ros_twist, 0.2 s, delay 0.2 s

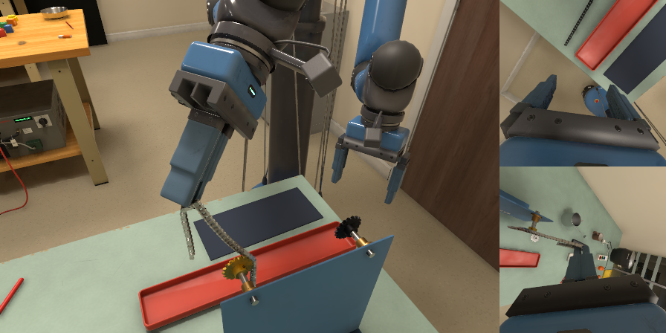R 834 -53 1176, 70 -26 -66, 64 -18 75, 4. L 536 172 958, 16 -4 -99, -45 -89 -4, 94. Camera 1048 48 1383, -77 -14 -62, -17 98 -1

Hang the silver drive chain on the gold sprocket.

right_twist: {linear: {x: 0.047, y: -0.070, z: -0.107}, angular: {x: 0.00, y: 0.00, z: 0.00}}
right_gripper: {position: 0.000}
left_twist: {linear: {x: 0.000, y: 0.000, z: 0.000}, angular: {x: 0.00, y: 0.00, z: 0.00}}
left_gripper: {position: 0.094}
